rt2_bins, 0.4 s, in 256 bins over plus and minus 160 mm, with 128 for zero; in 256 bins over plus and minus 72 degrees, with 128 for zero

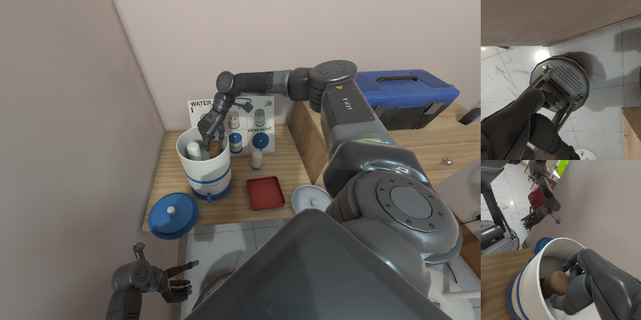R 486 -282 249, 1 0 -100, -9 100 -1, 26, tips 13 19 124, 14 76 125, 6 45 63, -10 42 56, -22 42 51. L 241 19 -19, -26 -83 -50, 12 -54 83, 96, tips 15 12 123, 21 -106 124, 4 -106 125, -13 -107 122, -28 -104 102. Base. Head -39 50. Camera 52 -50 735, 50 -41 -76, -63 -77 0

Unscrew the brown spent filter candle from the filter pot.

0 128 128 129 129 128 212 224 128 128 128 128 128 128 128 128 128 128 128 128 128 128 128 128 128 128 128 128 128 0 128 128 128 128 128 128 128 128 128 128 128 128 128 128 128 128 128 128 128 128
